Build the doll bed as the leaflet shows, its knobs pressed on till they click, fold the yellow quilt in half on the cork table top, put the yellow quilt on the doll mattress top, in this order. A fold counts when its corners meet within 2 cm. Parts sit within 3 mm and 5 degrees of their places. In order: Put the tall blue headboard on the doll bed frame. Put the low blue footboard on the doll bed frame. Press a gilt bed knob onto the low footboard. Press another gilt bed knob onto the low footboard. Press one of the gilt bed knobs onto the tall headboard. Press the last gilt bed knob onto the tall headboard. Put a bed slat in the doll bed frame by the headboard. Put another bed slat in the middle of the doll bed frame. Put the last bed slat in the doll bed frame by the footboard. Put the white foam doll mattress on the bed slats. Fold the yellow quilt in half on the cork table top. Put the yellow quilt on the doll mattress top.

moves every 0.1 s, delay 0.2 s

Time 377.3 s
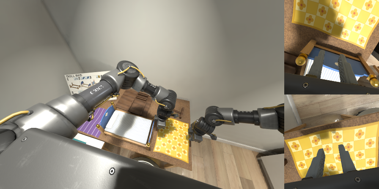C550 R588678301500600500472500404030e631568284 L532663317500600500482500402029e485565335

L499520500
hold
L499501500
hold
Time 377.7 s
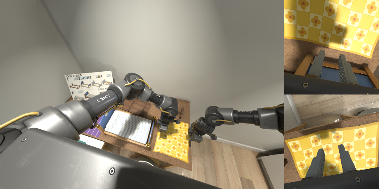C550 R588678301500600500472500404030e631568284 L538678316500600500472500404029e489575329

hold
R501511499500501500500 L501511501500501500500e499512496
R502523499 L502524502e500524490
R503533498500501500500 L503534501500502500500e502530485
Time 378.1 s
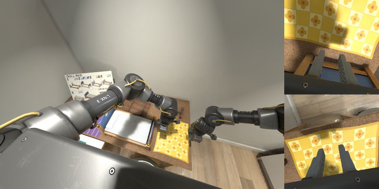C550 R588678301500600500472500404030e631568284 L538678316500600500472500404029e489575329

R503535499501502500500e496531489 L505535502e503531482
R502531498e497529489 L504530501500501500500e503525483
R502524498 L502523500
R501517500 L500518500
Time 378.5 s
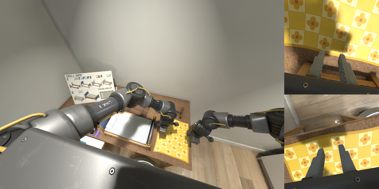C550 R589689301500600500471500404030e630577282 L540690316500600500470500405029e490586323

R500514500 L499515500
R499509500 L500509500e499507494
Le497505497
hold
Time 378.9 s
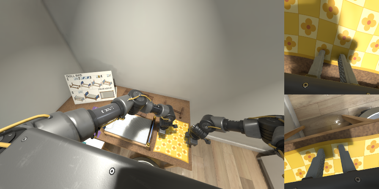C550 R590698301500600500470500405030e628584280 L540698317499600500470500405029e491592319

hold
hold
R500501500500501500490 L500501500500501500490
R500501500500501500490 L500501500500501500490
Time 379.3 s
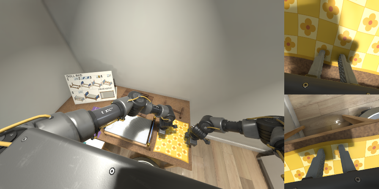C550 R590699301500600500470500405030e628584280 L540699317500600500470500405029e491593318

R500501500500500500490 L500501500500500500490
hold
R500501501500500500492 L500501500500500500493
hold
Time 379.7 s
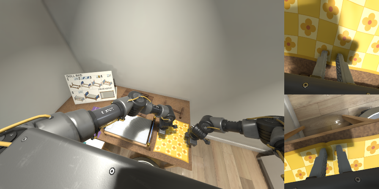C550 R590699301500600500470500405021e628584280 L540699317500600500469500405020e491593318

hold
R500501501500500500504
R500501500
hold
